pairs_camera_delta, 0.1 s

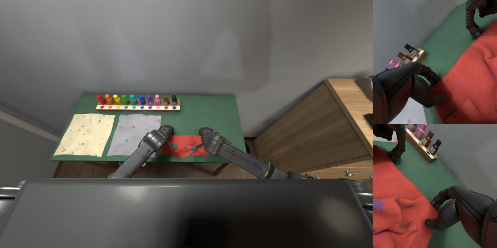R 86 78 726, 0 47 88, -10 -88 47, 33, tips 13 16 104, 20 62 105, 5 63 105, -8 34 55, -18 33 50. L -89 68 730, 1 47 88, -21 86 -46, 34, tips 13 -16 104, 20 -62 105, 5 -62 105, -8 -34 56, -18 -33 50. Base. Head 0 62. Camera 1493, 0 -47 -88

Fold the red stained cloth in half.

R: position x=+0 y=+2 z=+3 grip=+1 thumb thumb_x=+0 thumb_y=+0 thumb_z=+0 index index_x=+0 index_y=-1 index_z=+0 middle middle_x=+0 middle_y=-1 middle_z=+0 ring ring_x=+0 ring_y=+0 ring_z=+0 little little_x=+0 little_y=+0 little_z=+0 | L: position x=+0 y=+2 z=+4 grip=-1 thumb thumb_x=+0 thumb_y=+0 thumb_z=+0 index index_x=+0 index_y=+0 index_z=+0 middle middle_x=+0 middle_y=+0 middle_z=+0 ring ring_x=+0 ring_y=+0 ring_z=+0 little little_x=+1 little_y=+0 little_z=+0 | head pan=-0.1 tilt=+0.0
